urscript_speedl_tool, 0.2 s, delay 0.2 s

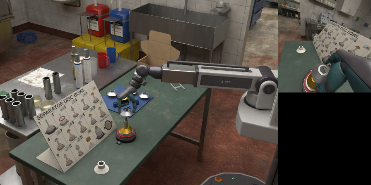R -59 922 1371, 9 93 -36, -97 0 -24, 38, tips 14 6 122, 15 85 123, 7 34 79, -8 29 72, -18 31 64. Base. Camera 1077, 1 51 86, 100 -1 0

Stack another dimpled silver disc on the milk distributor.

speedl(in_tool([-0.025, 0.004, 0.076, 0.00, 0.00, 0.00]), a=5)
rq_move(191)
set_thumb([0.000, 0.000, 0.000])
set_index([0.000, 0.000, 0.000])
set_middle([0.000, 0.000, 0.000])
set_ring([0.000, 0.000, 0.000])
set_little([0.000, 0.000, 0.000])
set_base([0.000, 0.000, 0.00])
